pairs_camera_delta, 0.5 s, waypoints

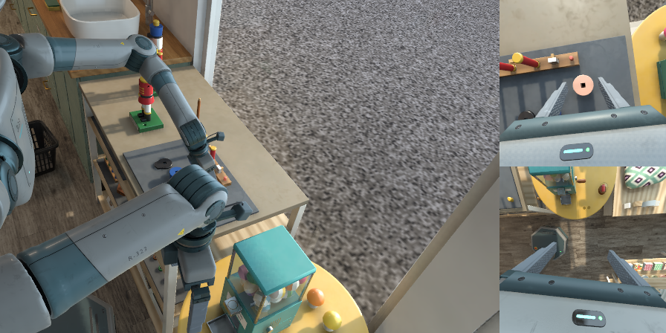R -118 229 749, -16 72 67, 33 68 -66, 128. L -148 45 1526, 14 60 79, 51 64 -57, 76. Base. Camera 1168, 16 -73 -67

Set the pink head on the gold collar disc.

R: position x=+0 y=+0 z=+0 rotation rx=+0.0 ry=+0.1 rz=+0.0 | L: position x=-8 y=+32 z=+29 | base forward=+0 left=+0 turn_left=+0.0
